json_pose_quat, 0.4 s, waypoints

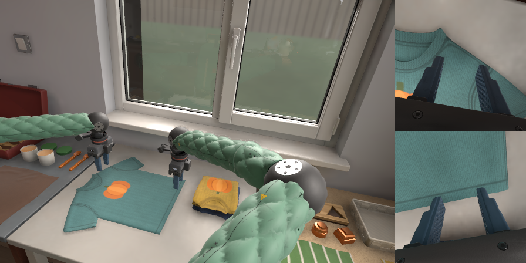R 868 -216 41, 0 0 -100, 100 -5 0, 42. L 886 134 40, 0 0 -100, 100 -6 0, 42. Base. Camera 104 -405 686, 88 15 -46, 20 -98 7
{"right": {"position": [0.868, -0.216, 0.041], "rotation": [0.000, 0.725, 0.689, 0.001], "gripper": 0.042}, "left": {"position": [0.886, 0.134, 0.040], "rotation": [0.002, -0.727, -0.687, -0.001], "gripper": 0.042}, "base": [0.000, 0.000, 0.000]}

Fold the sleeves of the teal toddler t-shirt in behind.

{"right": {"position": [0.868, -0.216, 0.017]}, "left": {"position": [0.886, 0.134, 0.016]}}
